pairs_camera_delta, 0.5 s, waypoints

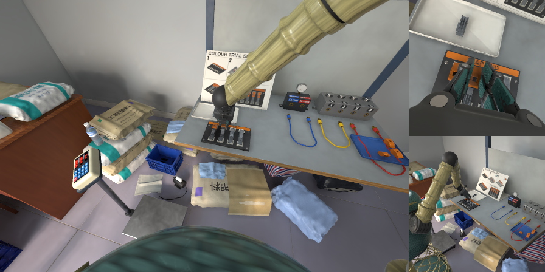R 99 -74 750, 13 25 96, 97 19 -18, 21. Head 13 45. Camera 545, 0 -71 -70

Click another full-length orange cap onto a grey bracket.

position x=+0 y=+8 z=+8 grip=-21
